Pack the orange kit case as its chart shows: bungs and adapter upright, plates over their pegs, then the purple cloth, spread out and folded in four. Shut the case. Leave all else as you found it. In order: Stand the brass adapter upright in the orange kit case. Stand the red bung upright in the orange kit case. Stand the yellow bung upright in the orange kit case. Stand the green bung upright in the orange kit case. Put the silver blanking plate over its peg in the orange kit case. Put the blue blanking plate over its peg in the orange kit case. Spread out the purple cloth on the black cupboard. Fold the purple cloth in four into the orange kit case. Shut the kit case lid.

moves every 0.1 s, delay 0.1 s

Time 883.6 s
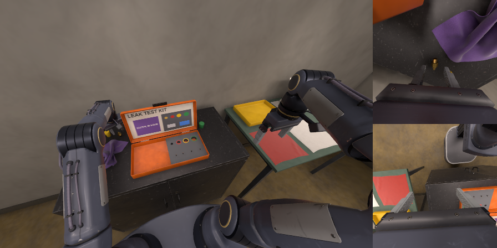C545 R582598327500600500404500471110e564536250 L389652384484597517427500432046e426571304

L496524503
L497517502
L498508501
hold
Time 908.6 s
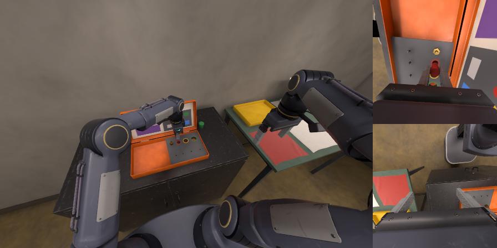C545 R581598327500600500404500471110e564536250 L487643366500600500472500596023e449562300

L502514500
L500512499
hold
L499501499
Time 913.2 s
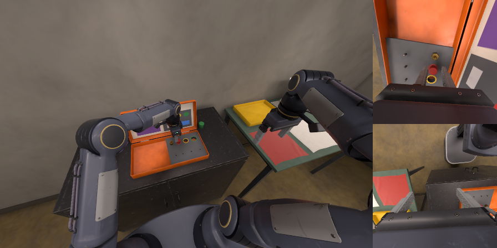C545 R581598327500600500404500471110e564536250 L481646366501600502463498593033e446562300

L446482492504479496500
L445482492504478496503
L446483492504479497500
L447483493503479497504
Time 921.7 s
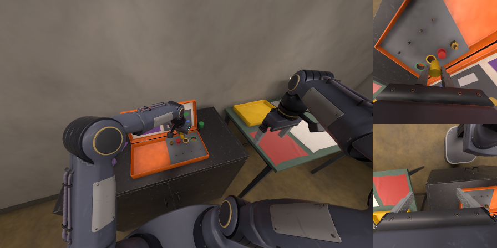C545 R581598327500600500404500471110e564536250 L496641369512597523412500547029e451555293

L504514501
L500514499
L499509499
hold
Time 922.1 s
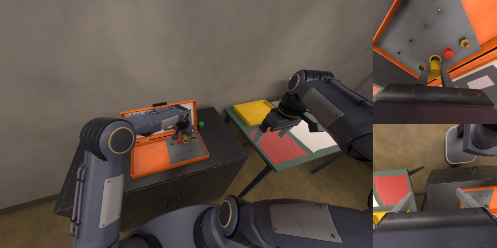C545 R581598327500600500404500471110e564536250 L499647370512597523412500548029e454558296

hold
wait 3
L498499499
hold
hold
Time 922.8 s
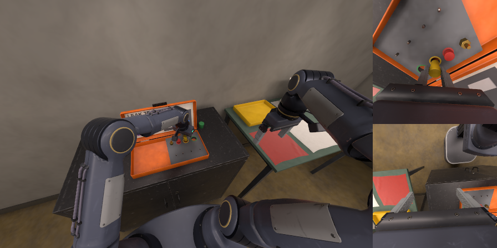C545 R581598327500600500404500471110e564536250 L499648370512597523412500548029e454558296

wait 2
L500500498
L501501498
L500503498
L500504499
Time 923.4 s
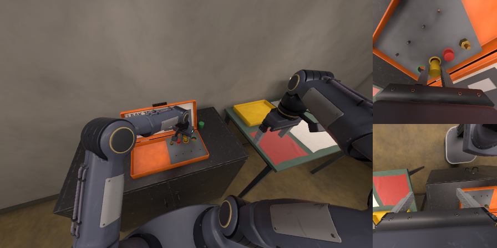C545 R581598327500600500404500471110e564536250 L499648370512597523412500548029e455558296

L499505499
L499505499
L499505499
L499505499
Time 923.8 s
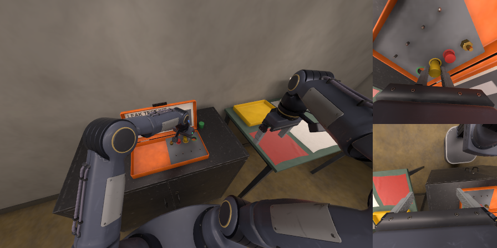C545 R581598327500600500404500471110e564536250 L499651370512597523412500548029e455559297

L499505499
L499505498
L499504498
L500504499
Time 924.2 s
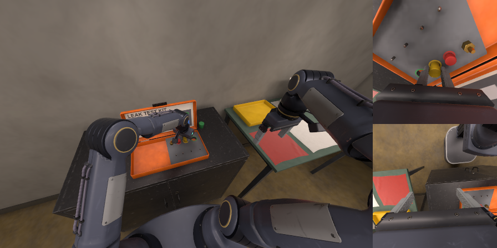C545 R581598327500600500404500471110e564536250 L499653370512597523412500548029e455560298

L500505499
L499505499
hold
hold
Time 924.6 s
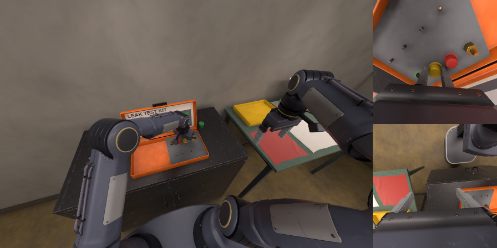C545 R581598327500600500404500471110e564536251 L499655370512597523412500548029e456561298

hold
L499499499500500500500
hold
hold
hold
L500499499500500500510
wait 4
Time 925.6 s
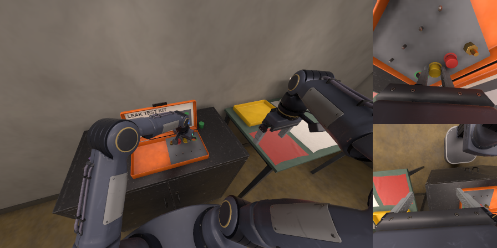C545 R581598327500600500404500471110e564536251 L499655370512597523412500548029e455561298

hold
hold
hold
R496502503501498501497 L498490497
R493504509502497501492 L495480495
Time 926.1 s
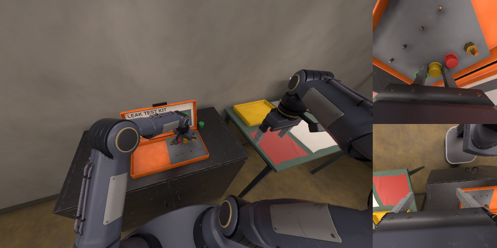C545 R581598327500600500404500471110e564536250 L499655370512597523412500548039e455561298

R490507514502495502500 L488476489499498500500
R488509518503493503485 L480478482499496500500
R486511522504492503500 L469480473498494500500
R484512524505491503493 L462482467497493500500
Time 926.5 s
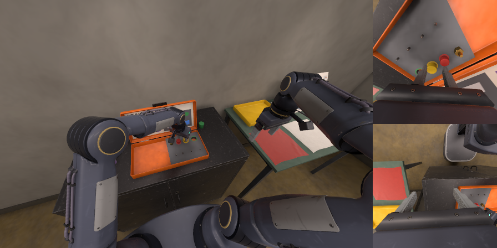C545 R577602334496600503407498463095e566536254 L494646365512597523411500545039e451555293

R483513526505491504500 L457482464497493500500
R483513526504491504493 L458483464497492501500
R483513526504491504500 L457482464497492501500
R483513526505490504493 L457482464497492500500
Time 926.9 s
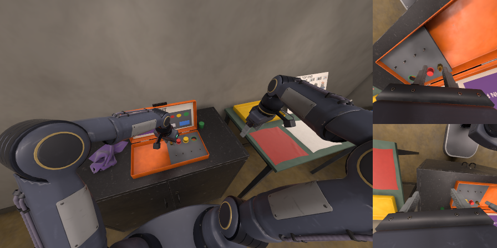C545 R571607345490599508413495451081e568536262 L477639351509598520406501535039e441545280

R483513526505491504500 L457482463497492500500
R482513526505491504493 L457482463496492500500
R483513526505491504500 L457483463496492501500
R483513526505490504497 L458483464497492501500
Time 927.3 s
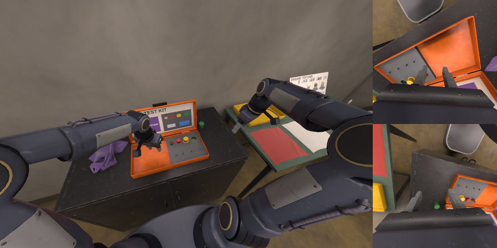C545 R564613357483598512421494440067e570537272 L459631336507598517403503524039e431538264

R483513526505490504500 L457482464497492501500
R483513526505491504500 L456482463497492500500
R483513526505491504500 L457482463497492500500
R483513526505491504500 L458482464497492501500
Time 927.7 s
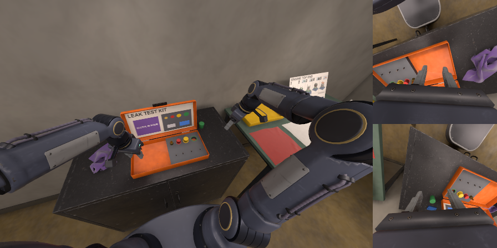C545 R557619368476596515430494429064e571539283 L442624321505599514401503512039e422536245

R484513526505491504500 L458482465496493501500
R484513526505491504500 L457483464496493501500
R483513526505491504500 L457483464497492500500
R484512525504491504500 L457482464497492500500
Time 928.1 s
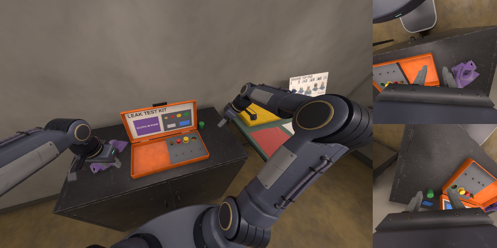C545 R550625379468593518441495420064e572543294 L425617307503599510400503502039e418537228

R484512525504491504500 L457482464497492501500
R483513526505490504500 L457481464497492501500
R483513526505490504500 L458482464497492501500
R484513525505491504500 L458482464497492501500
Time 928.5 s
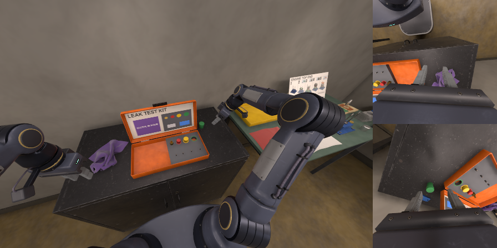C545 R543630390460590518453497412064e572549305 L407610292502600507401503490039e418540213

R484514523505491504500 L457482464496492501500
R485514520504492503500 L457482465496493501500
R487514515503495502500 L459483466497493501500
R489514510 L461484467497493501500e502502492
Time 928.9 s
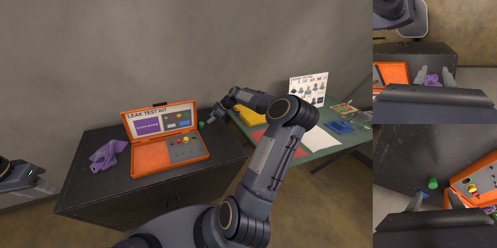C545 R536636400454587517464499407064e573557316 L390603278501600503402501479039e420542205

R493511505 L470487474498494501500
R495508502 L478490482498496501500
R498505500 L488494490
hold
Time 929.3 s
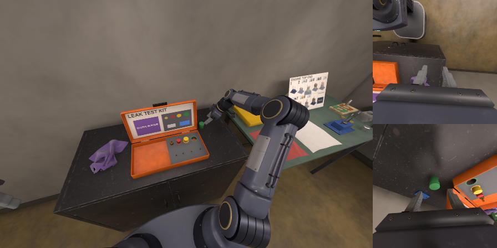C545 R534641402453587518465500406064e572560320 L379598268500600500404500472039e421543202

L500500499500500500500
hold
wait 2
R500498499
L501500499
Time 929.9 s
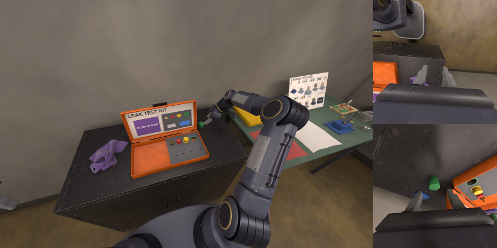C545 R533642402453587518465500407064e572560320 L378598268500600500404500472039e421543203

hold
R501499499
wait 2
R495510502
R489521504
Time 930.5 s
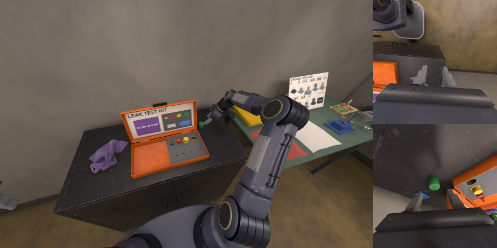C545 R534641402453587518465500407064e572560320 L378598268500600500404500472039e421543203

R485528506
R485527506
R488521504500500500500
R492515502
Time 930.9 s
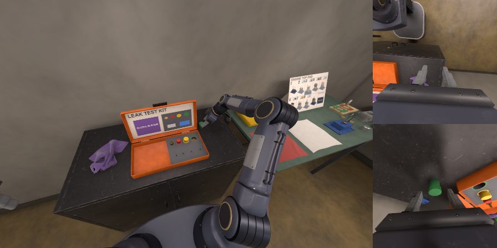C545 R528651404453587518465500406064e570565325 L378598268500600500404500472039e421543202

R496507500
hold
hold
hold
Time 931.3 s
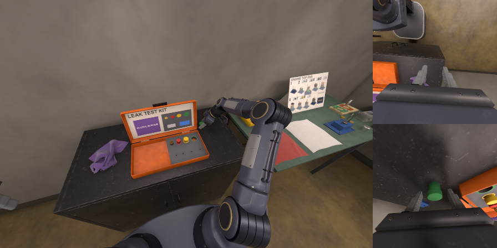C545 R526655405453587518465500406064e569567328 L378598268500600500404500472039e421543202

R500499499500500501466
hold
R501500499500500500500
hold
hold
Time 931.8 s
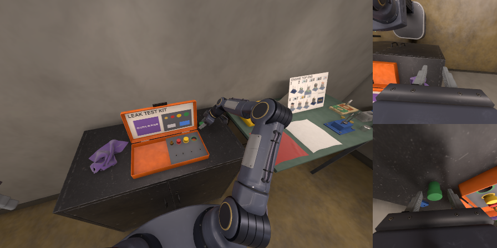C545 R526656405453586518465500406058e570568328 L378598268500600500404500472039e421543202

hold
R500499499
hold
R500493499
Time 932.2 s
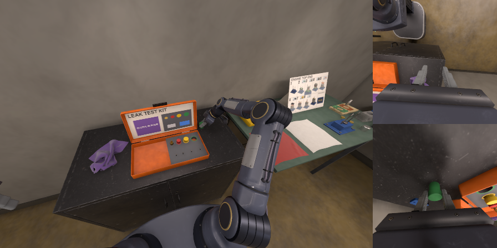C545 R526656405453586518465500406034e569568328 L378598268500600500404500472039e421543202

R500483500
R501474497
R501471492
R502475481500501500500
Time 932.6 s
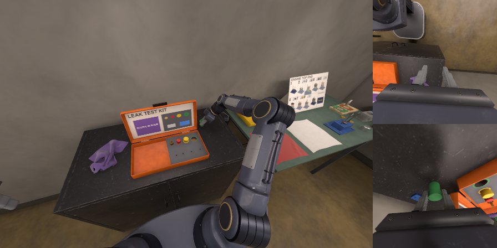C545 R526649405453587518465500406034e569565326 L378598268500600500404500472039e421543202

R503482468500503500500
R501489459500504500500
R495493456500505500500
R485495458500505500500
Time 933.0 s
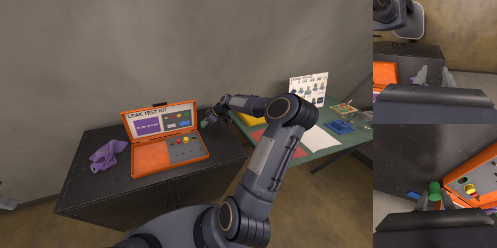C545 R527642392454586520460500408034e571555315 L378598268500600500404500472039e421543203

R475495462500505500500
R470497469499504500500
R474501477499504500500
R481506485
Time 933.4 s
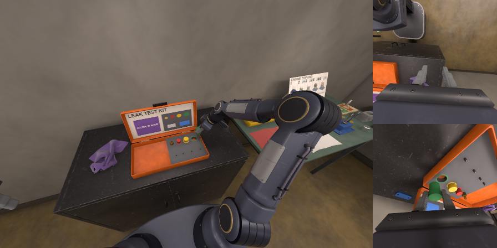C545 R517641378456587523454500411034e569547305 L378599268500600500404500472039e421543203

R489509491500501501500
R495512495
R498514497
R499511499
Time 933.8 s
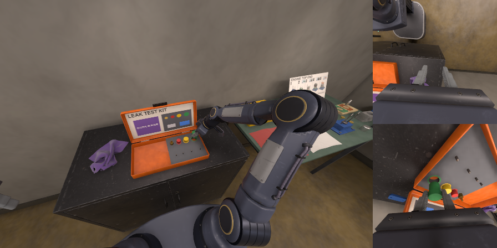C545 R512645374455586523452499412034e567547305 L378599268500600500404500472039e421543203

R500505499
hold
hold
hold
R501500499
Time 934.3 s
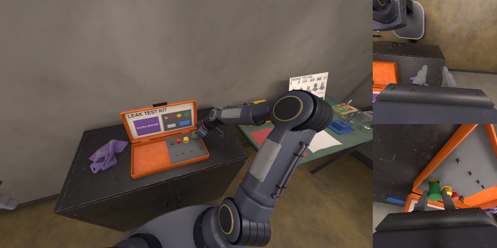C545 R512648374455586524452499412034e567548307 L378599268500600500404500472039e421543203

R501501499501501499500
R501502499
R500503499
R501504499
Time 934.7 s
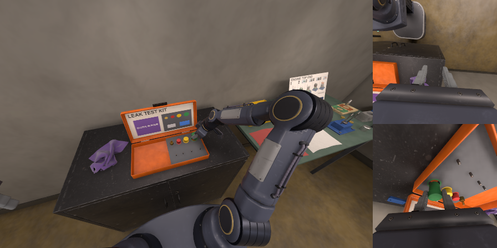C545 R512648374456587525452501412034e567548307 L378599268500600500404500472039e421543203

R501505499
R501504499
R501505499
R501507499
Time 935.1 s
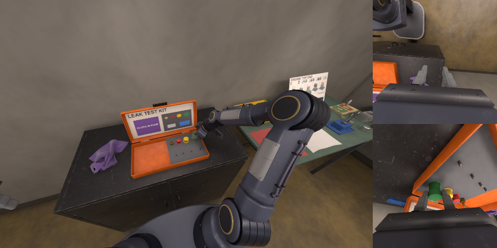C545 R512650374456586525452501412034e567548308 L378599268500600500404500472039e421543203

R501499499500500500500
R503498498499500499500
hold
hold
